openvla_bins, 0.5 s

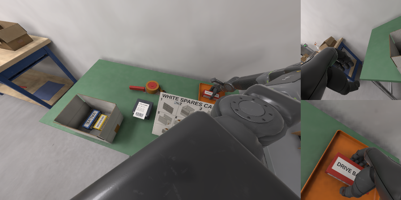R 483 -42 804, -15 64 75, 38 -66 64, 68, tips 15 5 125, 21 88 125, 4 88 125, -12 89 122, -27 89 109. L -587 138 318, -8 24 97, 22 95 -22, 40, tips 15 -20 125, 21 -74 125, 4 -75 125, -12 -74 121, -27 -77 109. Base. Head -34 57. Camera 678, 0 -55 -84

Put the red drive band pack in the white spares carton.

126 128 129 128 128 128 181 128 128 128 128 128 128 128 128 128 128 128 128 128 128 128 128 128 128 128 128 128 105 128 128 128 128 128 128 128 128 128 128 128 128 128 128 128 128 128 128 128 128
